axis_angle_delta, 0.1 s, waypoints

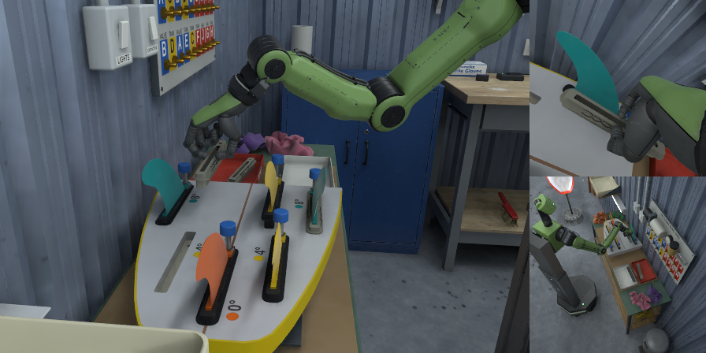R 618 -384 183, -1 -2 -100, 78 -63 1, 5, tips 18 32 106, 18 61 108, 6 44 63, -10 43 56. Base. Camera 967 400 485, -48 -80 -36, -86 51 1

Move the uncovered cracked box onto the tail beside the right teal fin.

position: 0.1 0.2 -3.6; rotation: -0.20 -0.07 0.98 1.8; gripper: 0.0; thumb: 0.0 0.9 -0.4; index: 0.1 -0.9 -0.5; ring: 0.0 0.0 0.0
base: 0.0 0.0 0.0
